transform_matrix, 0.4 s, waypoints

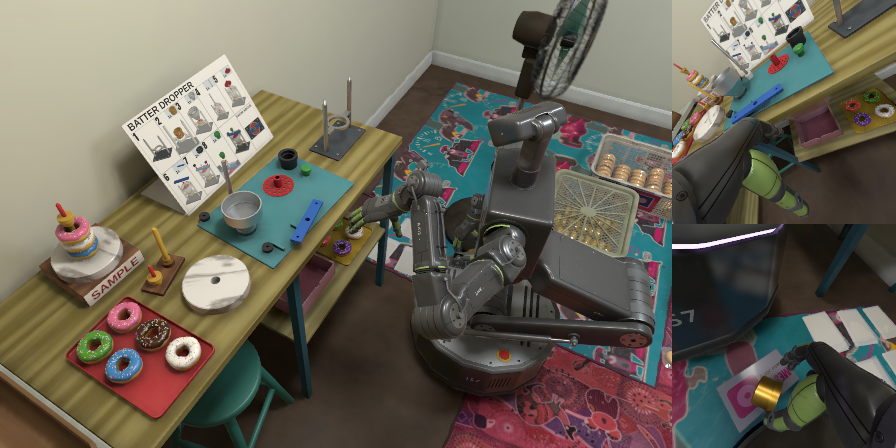R 90 -379 103, -37 9 -93, 77 59 -25, 73, tips 15 3 124, 24 91 126, 6 90 125, -10 40 66, -22 39 60. L 373 256 816, 0 0 -100, -100 0 0, 96, tips 15 12 123, 21 -106 124, 4 -106 125, -13 -107 122, -28 -104 102. Base. Camera 195 1114 1791, 22 -64 -74, -95 -31 -1
right matrix: -0.523 0.768 -0.369 0.090 0.802 0.590 0.092 -0.379 0.288 -0.248 -0.925 0.103; gripper: 0.073; thumb: 0.015 0.003 0.124; index: 0.024 0.091 0.126; middle: 0.006 0.090 0.125; ring: -0.010 0.040 0.066; little: -0.022 0.039 0.060
left matrix: 0.002 -1.000 -0.003 0.373 -1.000 -0.002 0.000 0.256 0.000 0.003 -1.000 0.816; gripper: 0.096; thumb: 0.015 0.012 0.123; index: 0.021 -0.106 0.124; middle: 0.004 -0.106 0.125; ring: -0.013 -0.107 0.122; little: -0.028 -0.104 0.102
base: 0.000 0.000 0.000

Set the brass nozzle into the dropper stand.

right matrix: -0.523 0.768 -0.369 0.081 0.802 0.590 0.091 -0.377 0.288 -0.249 -0.925 0.085; gripper: 0.063; thumb: 0.015 0.008 0.124; index: 0.024 0.087 0.126; middle: 0.006 0.085 0.125; ring: -0.010 0.040 0.067; little: -0.021 0.039 0.060
